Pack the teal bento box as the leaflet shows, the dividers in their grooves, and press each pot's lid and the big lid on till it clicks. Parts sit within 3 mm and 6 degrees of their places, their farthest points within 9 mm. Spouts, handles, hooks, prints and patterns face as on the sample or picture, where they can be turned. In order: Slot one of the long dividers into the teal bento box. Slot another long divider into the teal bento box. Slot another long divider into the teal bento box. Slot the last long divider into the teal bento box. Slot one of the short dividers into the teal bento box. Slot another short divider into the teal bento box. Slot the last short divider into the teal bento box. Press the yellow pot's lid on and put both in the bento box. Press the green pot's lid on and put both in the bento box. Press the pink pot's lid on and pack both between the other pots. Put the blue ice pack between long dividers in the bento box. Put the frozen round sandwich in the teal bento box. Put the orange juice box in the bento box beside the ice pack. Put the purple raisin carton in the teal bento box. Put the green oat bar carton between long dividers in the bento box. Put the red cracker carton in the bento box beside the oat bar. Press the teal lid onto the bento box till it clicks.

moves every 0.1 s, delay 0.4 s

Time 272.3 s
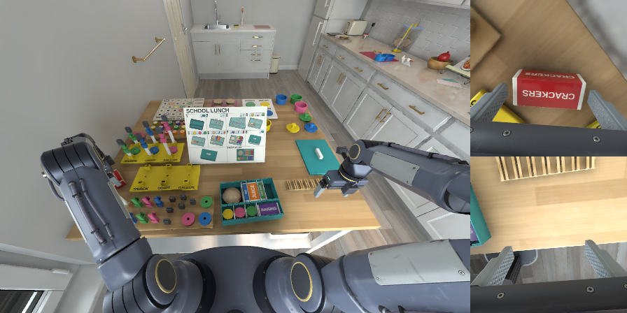C549 R588637323500600500600500503097e577537257 L349667362500600500430500571110e401577312 E498549

L501499500500500500497
hold
L501499499500500500497
hold
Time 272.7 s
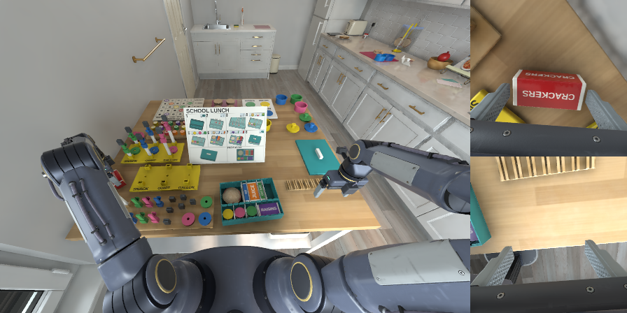C549 R588637323500600500600500503097e577537257 L349667362500600500430500571104e401577312 E498549

L500499499500500500497
hold
L500499499500500500497
hold
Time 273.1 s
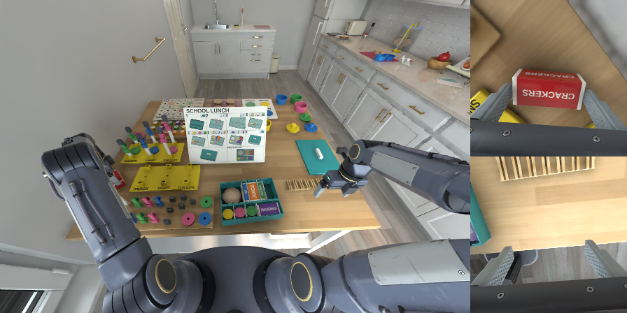C549 R588637323500600500600500503097e577537257 L349667362500600500430500571098e401577312 E498549

L501499499500500500497
hold
L501499499500500500497
hold
L500499499500500500497
L500498499
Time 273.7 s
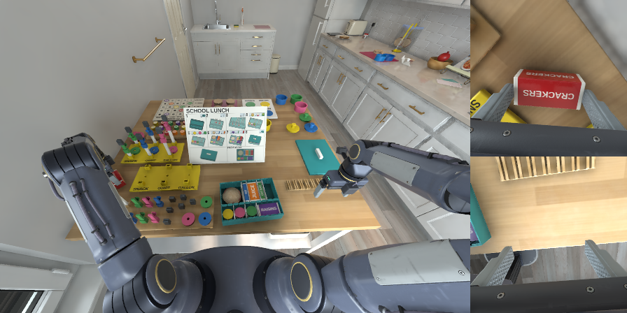C549 R588637323500600500600500503097e577537257 L349667362500600500430500571093e401577312 E498549

R505500499 L501493499
R510500499 L501485499
R517500499 L501472499
R521499500 L503463499
R519499500 L515462498500503500500
R514500499 L528469496500506500500
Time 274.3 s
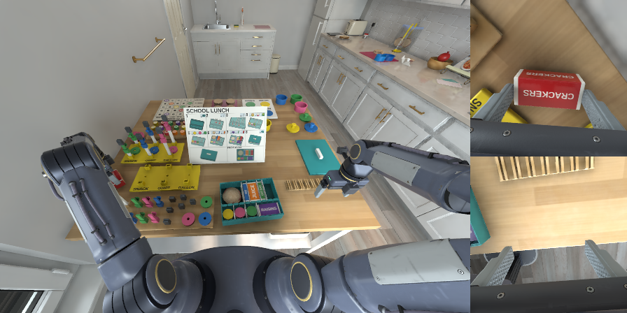C549 R589637323500600500600500503097e577537257 L349665362500600500430500571092e401577312 E498549

L541480495500511500500
R503500499 L546490495500515500500
L543496496500518500500
L536498496500519500500
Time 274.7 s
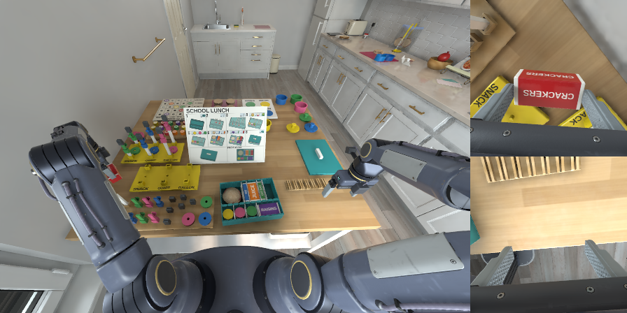C549 R596637323500600500600500503097e578538259 L353651362500600500432500573092e404570309 E498549

L532499496500519499500
L530499496500519499500
L529499496500519500500
L528499496500519500500
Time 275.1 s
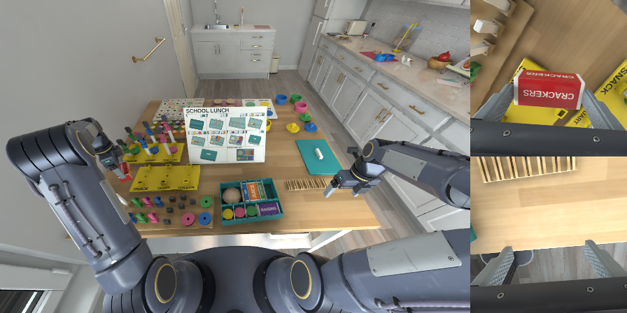C549 R597637324500600500600500503097e577538260 L371647360499600500450500587092e413558303 E498549

L529499497500519500500
L529499497500519500500
L528499496499519500500
L529499496499519499500
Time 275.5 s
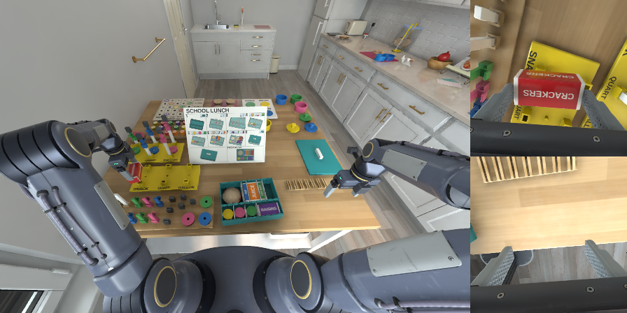C549 R597637324500600500600500503097e577538260 L383647359500600500477500597092e417552299 E498549

L530499497500519499500
L529499497500519500500
L528499497500519500500
L529499496500520500500
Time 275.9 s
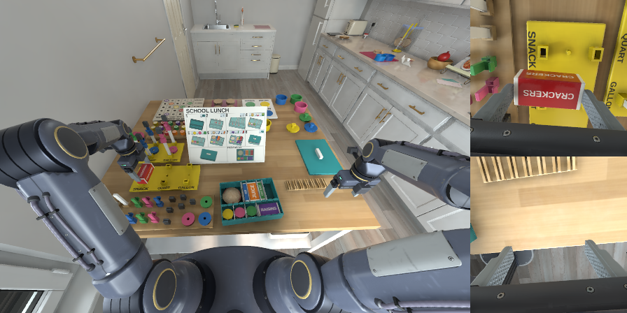C549 R597637324500600500600500503097e577538260 L394647358499600500502500600092e420549295 E498549

L529499496500519500500
L529499496500518500500
L528499497500518499500
L529500496500520499500
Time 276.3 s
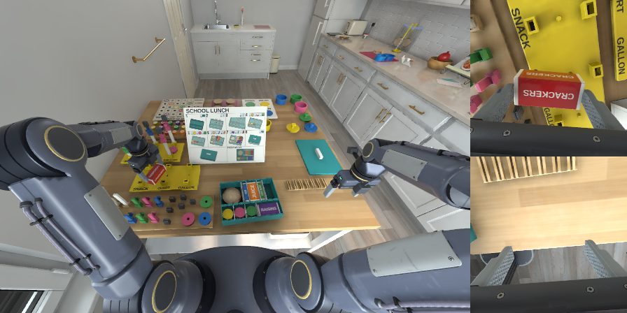C549 R597637324500600500600500503097e577538260 L408647357500600500534500594092e422546293 E498549

L528500496500519500500
L529499496500519500500
L529499497500519500500
L529499497500519500500
